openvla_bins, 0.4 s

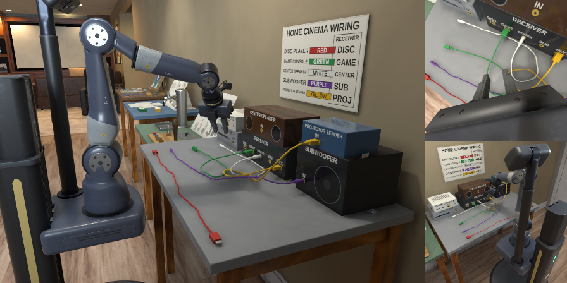R 29 -45 1129, 20 73 65, 92 10 -39, 30. Base. Camera 420, -1 -96 -26

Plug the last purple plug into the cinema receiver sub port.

78 132 186 128 87 117 62 128 128 128
